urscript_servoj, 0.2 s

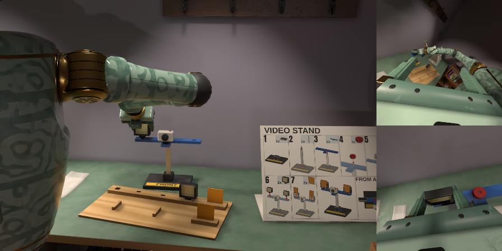R joints 69 66 -82 106 47 -69 -85, 565 -394 212, 71 -21 -67, -28 -96 1, 58. L joints 53 49 -31 119 -72 60 -32, 406 83 487, 3 -99 -10, -92 -7 39, 110. Torso joints 401. Camera -889 -308 626, 95 -17 -27, -17 -99 1
servoj([1.2013, 1.1463, -1.4314, 1.8536, 0.8259, -1.2010, -1.4874]) # right
rq_move(121) # right
servoj([0.9228, 0.8500, -0.5478, 2.0739, -1.2500, 1.0475, -0.5630]) # left
rq_move(0) # left
set_torso([0.401])

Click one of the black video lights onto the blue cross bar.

servoj([1.1865, 1.1376, -1.4386, 1.8355, 0.8128, -1.1818, -1.4869]) # right
rq_move(145) # right
servoj([0.9264, 0.8474, -0.5505, 2.0709, -1.2519, 1.0482, -0.5616]) # left
